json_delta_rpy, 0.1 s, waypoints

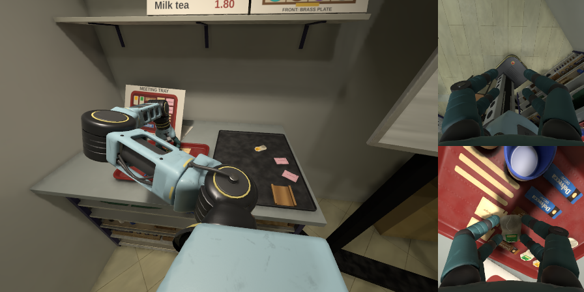R 370 -620 861, -1 0 -100, 80 60 -1, 33, tips 19 -25 131, 19 24 131, -19 23 130, -19 -23 131. L 265 288 1070, 0 1 -100, 71 -70 0, 40, tips 19 28 131, 19 -28 131, -19 -28 131, -19 28 131. Base. Head -83 37. Camera 63 -87 1315, 10 -79 -60, -99 -12 0

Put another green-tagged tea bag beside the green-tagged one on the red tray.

{"right": {"position": {"x": 86.6, "y": 18.1, "z": -10.3}, "rotation": {"roll": -0.1, "pitch": -1.0, "yaw": -29.2}, "grip": 0.28, "thumb": {"thumb_x": 0.0, "thumb_y": 1.2, "thumb_z": -0.2}, "index": {"index_x": 0.0, "index_y": -1.6, "index_z": -0.8}, "middle": {"middle_x": 0.0, "middle_y": -0.4, "middle_z": 0.8}, "ring": {"ring_x": 0.0, "ring_y": 0.5, "ring_z": -0.7}}, "left": {"position": {"x": -0.6, "y": -0.6, "z": 0.6}, "thumb": {"thumb_x": 0.0, "thumb_y": 0.2, "thumb_z": 0.0}, "index": {"index_x": 0.0, "index_y": -0.2, "index_z": 0.6}, "middle": {"middle_x": 0.0, "middle_y": -0.2, "middle_z": 0.6}, "ring": {"ring_x": 0.0, "ring_y": 0.2, "ring_z": 0.6}}, "base": {"forward": 0.1, "left": -0.2, "turn_left": 0.0}, "head": {"pan": 0.3, "tilt": 0.1}}
